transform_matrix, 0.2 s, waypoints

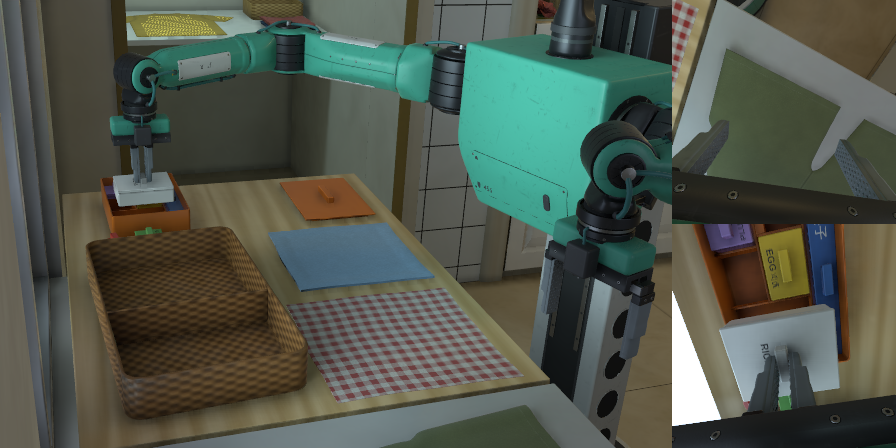R 612 -564 881, 0 0 -100, -97 26 0, 11. L 457 424 988, 0 0 -100, 0 100 0, 110. Base. Camera 1223 975 1490, -53 -75 -40, -83 56 4
right matrix: -0.259 -0.966 0.002 0.612 -0.966 0.259 0.003 -0.564 -0.003 -0.001 -1.000 0.881; gripper: 0.011
left matrix: -1.000 0.000 -0.002 0.457 0.000 1.000 0.000 0.424 0.002 0.000 -1.000 0.988; gripper: 0.110
base: 0.000 0.000 0.000

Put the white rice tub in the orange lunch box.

right matrix: -0.259 -0.966 0.006 0.615 -0.966 0.259 -0.001 -0.567 0.000 -0.007 -1.000 0.881; gripper: 0.000
left matrix: -1.000 0.000 -0.001 0.456 0.000 1.000 -0.001 0.425 0.001 -0.001 -1.000 0.988
